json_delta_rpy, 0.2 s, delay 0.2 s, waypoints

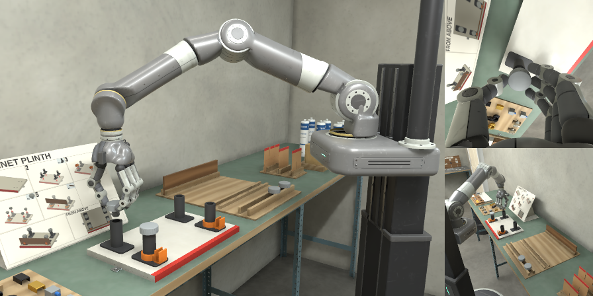R 752 66 153, -1 -1 -100, -96 28 1, 44, tips 0 -33 176, 30 26 177, 0 35 179, -30 26 177. Base. Camera 512 1193 535, -5 -98 -20, -100 5 1

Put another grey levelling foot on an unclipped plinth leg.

{"arm": {"position": {"x": 0.9, "y": -0.1, "z": -4.7}, "rotation": {"roll": 0.1, "pitch": -0.5, "yaw": 0.0}, "grip": 0.19, "thumb": {"thumb_x": 0.0, "thumb_y": 6.1, "thumb_z": -1.5}, "index": {"index_x": 0.0, "index_y": -0.1, "index_z": 0.1}, "middle": {"middle_x": 0.0, "middle_y": -9.3, "middle_z": -1.9}, "ring": {"ring_x": 0.0, "ring_y": -0.2, "ring_z": 0.1}}, "base": {"forward": 0.1, "left": 0.0, "turn_left": 0.0}}
